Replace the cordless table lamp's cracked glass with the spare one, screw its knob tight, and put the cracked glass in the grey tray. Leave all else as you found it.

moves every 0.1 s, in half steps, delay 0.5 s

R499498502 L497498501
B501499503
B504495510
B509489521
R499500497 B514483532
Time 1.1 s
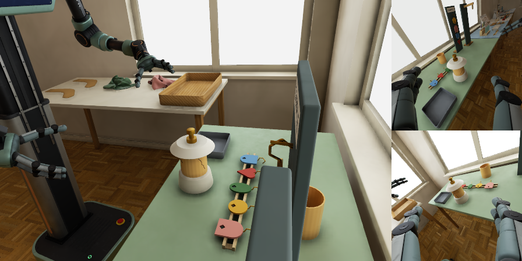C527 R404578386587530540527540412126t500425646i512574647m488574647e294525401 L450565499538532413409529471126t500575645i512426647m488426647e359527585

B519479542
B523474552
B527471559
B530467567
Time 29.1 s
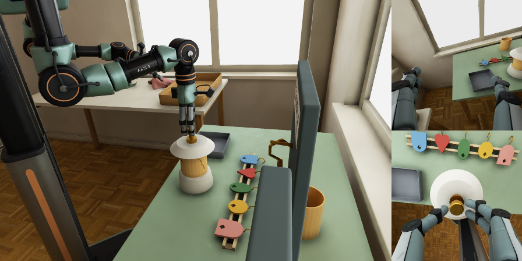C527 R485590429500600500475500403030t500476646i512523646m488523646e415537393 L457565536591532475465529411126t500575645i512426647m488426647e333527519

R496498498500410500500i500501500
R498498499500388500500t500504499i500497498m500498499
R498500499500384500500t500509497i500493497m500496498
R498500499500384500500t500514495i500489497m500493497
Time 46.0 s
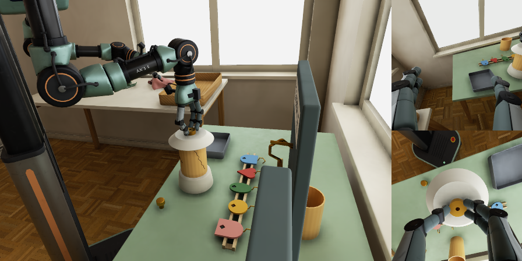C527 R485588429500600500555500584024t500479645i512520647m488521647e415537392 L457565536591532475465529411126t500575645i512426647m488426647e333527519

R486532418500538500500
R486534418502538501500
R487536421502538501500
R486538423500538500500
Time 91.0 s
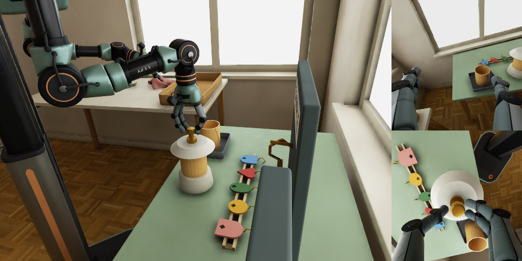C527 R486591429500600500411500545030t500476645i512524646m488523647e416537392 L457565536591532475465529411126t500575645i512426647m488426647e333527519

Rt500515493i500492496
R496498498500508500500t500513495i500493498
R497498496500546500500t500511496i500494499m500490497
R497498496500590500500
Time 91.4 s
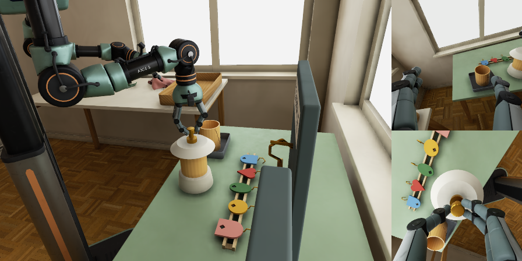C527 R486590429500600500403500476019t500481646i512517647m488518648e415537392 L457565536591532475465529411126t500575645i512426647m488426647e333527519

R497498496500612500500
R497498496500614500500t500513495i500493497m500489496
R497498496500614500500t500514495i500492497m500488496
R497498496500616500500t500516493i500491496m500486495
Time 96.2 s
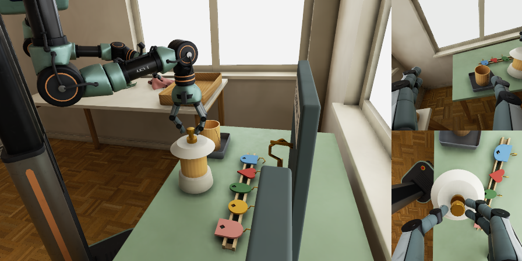C527 R485591429500600500600500497031t500475646i512523647m488523647e414537393 L457565536591532475465529411126t500575645i512426647m488426647e333527519

R501498498500384500500
R501498498500384500500
R501498498500386500500
R501498498500386500500
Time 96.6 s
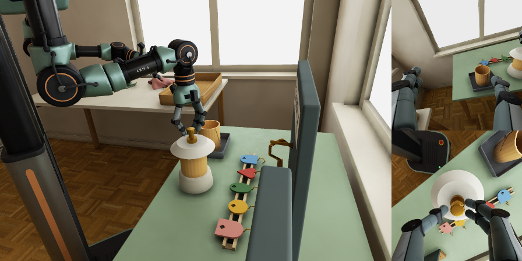C527 R485591429500600500570500572031t500475646i512523647m488523647e415537392 L457565536591532475465529411126t500575645i512426647m488426647e333527519

R500498500500386500500
R500500500500386500500
R498500499500388500500
R498498499500384500500t500505500i500495500m500495500
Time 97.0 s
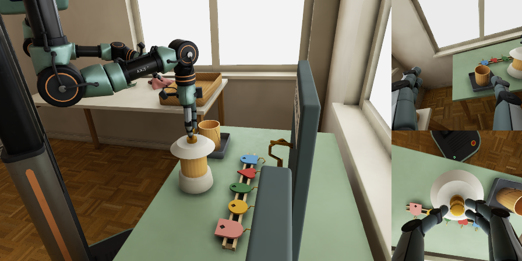C527 R486591429500600500493500600031t500475646i512523647m488523647e415537392 L457565536591532475465529411126t500575645i512426647m488426647e333527519

R498498499500384500500t500509500i500492500m500492500
R500498500501394498500t500505499i500496499m500496499
R500498500501434498500t500503500i500496500m500497500
R498498499500472500500t500503499i500498499m500498499
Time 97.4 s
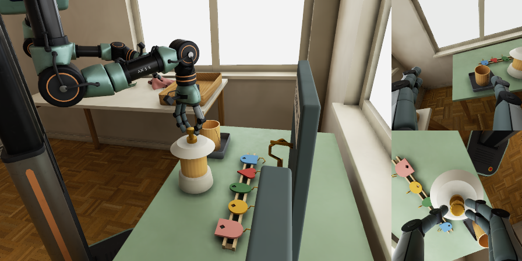C527 R486591429500600500422500563031t500475646i512523647m488523647e416537392 L457565536591532475465529411126t500575645i512426647m488426647e333527519

Rt500509497i500492498m500493498
Rt500515494i500488495m500489496
R498498499500510500500t500517493i500486495m500487496
R499498497500548500500m500488496
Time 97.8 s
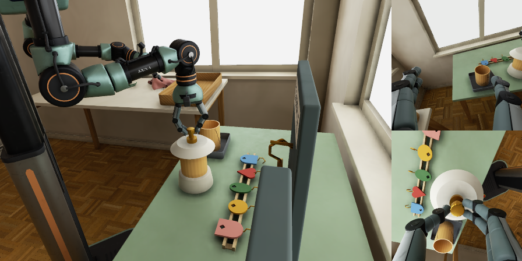C527 R486591429500600500401500486020t500481646i512518647m488518647e416537392 L457565536591532475465529411126t500575645i512426647m488426647e333527519

R497498496500588500500
R497498496501610498500t500511496i500491497m500492497
R497498496500614500500t500513495i500490497m500491497
R497498496500614500500t500514494i500489496m500490496
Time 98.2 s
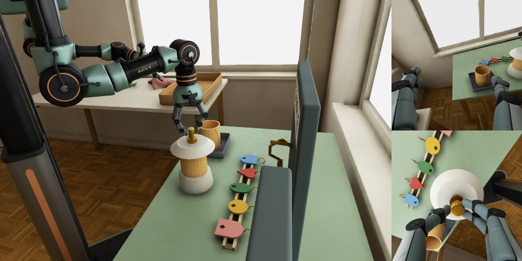C527 R486591429500600500403500474018t500482645i512517647m488517646e416537392 L457565536591532475465529411126t500575645i512426647m488426647e333527519

R497498496500614500500t500516494i500488496m500489496
R496498498500616500500
R496498498500616500500
R496498498500616500500
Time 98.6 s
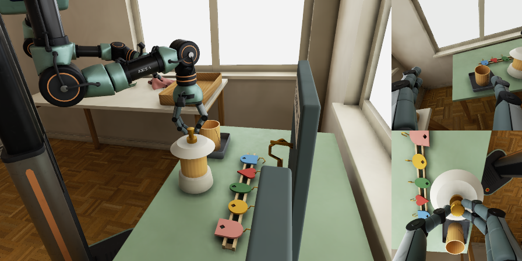C527 R486591429500600500404500527017t500482645i512517646m488516646e416537392 L457565536591532475465529411126t500575645i512426647m488426647e333527519

R496498498500618500500
R496498498500616500500
R496498500500614500500
R497498501500616500500
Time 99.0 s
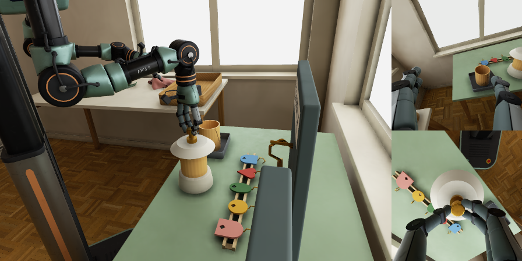C527 R486591429500600500455500589017t500482645i512517646m488516646e415537392 L457565536591532475465529411126t500575645i512426647m488426647e333527519

R497498501500614500500
R497498501501616498500
R497498501501614498500
R498498499500616500500
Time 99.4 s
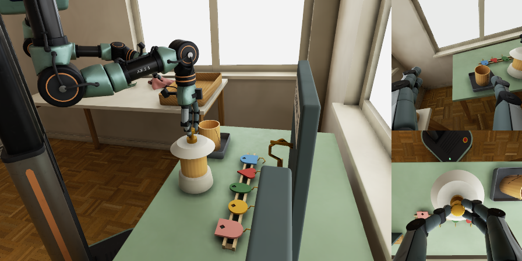C527 R485591429500600500536500593017t500483645i512517647m488516646e415537392 L457565536591532475465529411126t500575645i512426647m488426647e333527519

R500498500500616500500
R500498500500616500500
R500498500500616500500
R500498500500614500500
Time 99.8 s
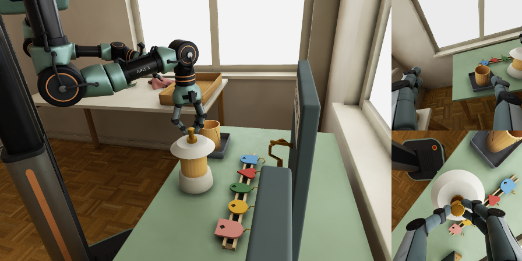C527 R485591429500600500593500536017t500482645i512517647m488516646e415537393 L457565536591532475465529411126t500575645i512426647m488426647e333527519

R500496500501616498500
R501496498501616498500
R501498498500614500500
R501498498500614500500
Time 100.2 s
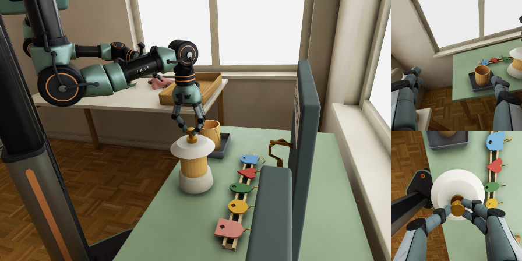C527 R485591430500600500589500455017t500483645i512517647m488517646e415537393 L457565536591532475465529411126t500575645i512426647m488426647e333527519

R501496498500616500500
R499496497500616500500
R499498497500610500500t500512495i500490496m500491497
R499496497500570500500t500504499i500497499m500497499
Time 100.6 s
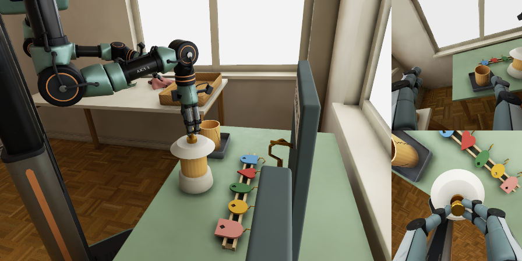C527 R485591430500600500526500403017t500483645i512517647m488517646e415537393 L457565536591532475465529411126t500575645i512426647m488426647e333527519

Rt500499500i500501500m500501500
R498498499t500498500i500502500m500502500
R498500499501490498500t500497500i500503500m500503500
R498500499500452500500t500496500i500504500m500504500
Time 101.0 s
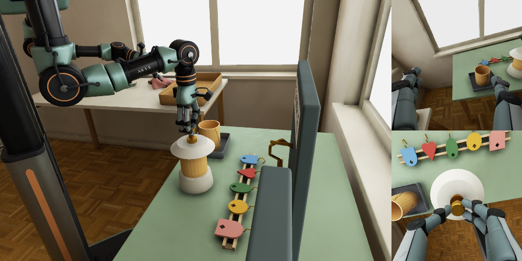C527 R486591430500600500447500415017t500483645i512517647m488517646e415537393 L457565536591532475465529411126t500575645i512426647m488426647e333527519

R496500498500410500500t500495500i500506500m500506500
R498498499500388500500i500504500m500504500
R496498498500386500500m500502500
R496498498500386500500
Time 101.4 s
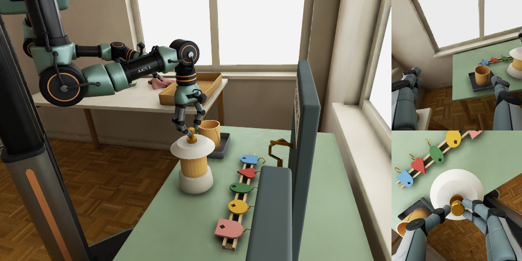C527 R486591430500600500424500435021t500480646i512518647m488518647e416537393 L457565536591532475465529411126t500575645i512426647m488426647e333527519

R496500498500384500500
R496500498500384500500
R497498496500386500500
R497498496500388500500
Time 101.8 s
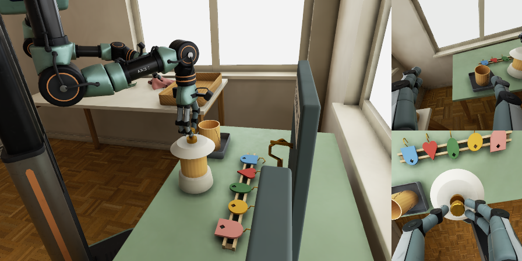C527 R486591430500600500468500405031t500476646i512523647m488523647e415537393 L457565536591532475465529411126t500575645i512426647m488426647e333527519

R497498496500386500500
R497500496500384500500
R497498496500384500500
R499498497500386500500
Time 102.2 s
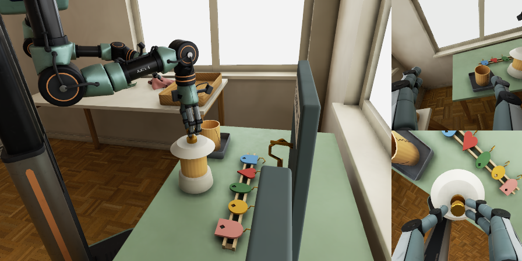C527 R485591430500600500549500413032t500475646i512524647m488524647e415537393 L457565536591532475465529411126t500575645i512426647m488426647e333527519

R499498497500386500500
R500500496500384500500
R500500496500384500500
R499498497500386500500
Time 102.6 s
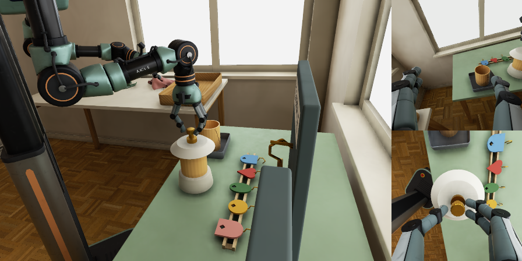C527 R485591430500600500597500477032t500475646i512524647m488524647e415537393 L457565536591532475465529411126t500575645i512426647m488426647e333527519

R499498497500386500500
R501498498500384500500
R501500498500386500500
R500498500500386500500
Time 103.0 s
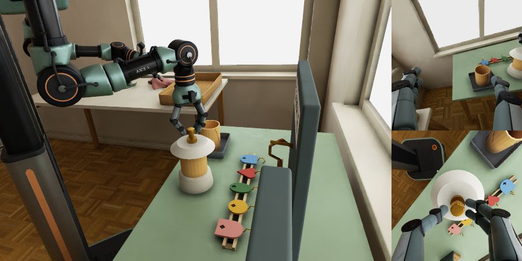C527 R485591429500600500583500556032t500475646i512524647m488524647e415537392 L457565536591532475465529411126t500575645i512426647m488426647e333527519

R500498500500384500500
R500498500500386500500
R498500499500386500500
R498498499500386500500
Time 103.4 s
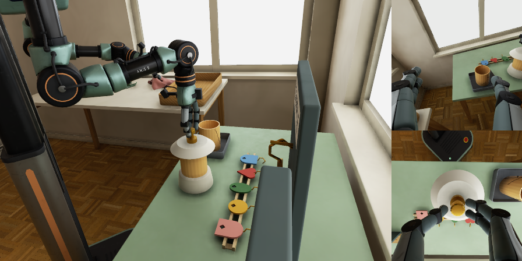C527 R485591429500600500514500599032t500475646i512524647m488524647e415537392 L457565536591532475465529411126t500575645i512426647m488426647e333527519

R500498500500386500500t500505500i500495500m500496500
R500498500500384500500t500512500i500488500m500488500
R498500499500394500500t500505499i500496499m500497499
R498498499501434498500t500503500i500497500m500498500
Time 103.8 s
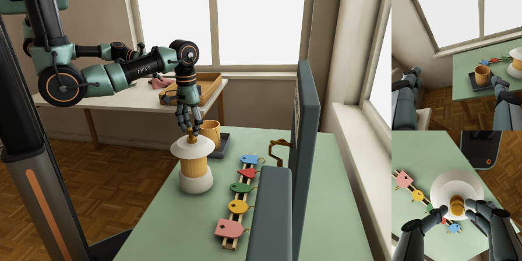C527 R486591429500600500436500577032t500475646i512524647m488524647e416537392 L457565536591532475465529411126t500575645i512426647m488426647e333527519

R498498499501472498500t500505498i500496499m500497499
Rt500512496i500491497m500491498
Rt500517493i500486495m500487496
R498498499500510500500t500518493i500486495m500487496
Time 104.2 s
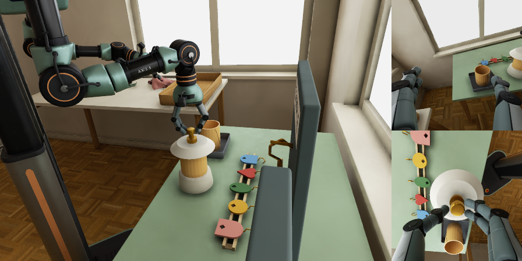C527 R486591429500600500400500504024t500479646i512520647m488520647e416537392 L457565536591532475465529411126t500575645i512426647m488426647e333527519

R499498497500548500500t500517493
R499498497500588500500
R497498496500610500500
R497498496500616500500
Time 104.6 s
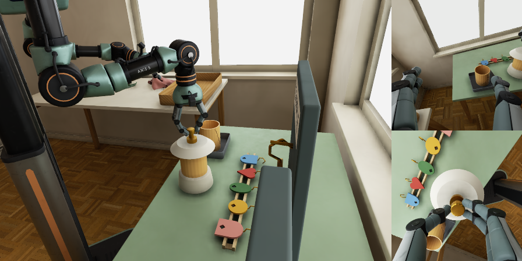C527 R486591429500600500403500474019t500482646i512518647m488517647e415537392 L457565536591532475465529411126t500575645i512426647m488426647e333527519

R497498496500614500500
R496498498500616500500
R496498498500618500500
R496498498500616500500
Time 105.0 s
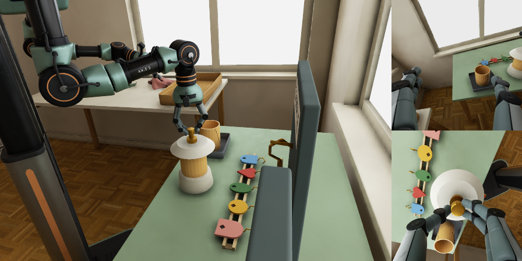C527 R486591429500600500400500506017t500483645i512517647m488517647e416537392 L457565536591532475465529411126t500575645i512426647m488426647e333527519

R496498498501616498500
R496498498501614498500
R496498498500616500500
R498498499502614501500
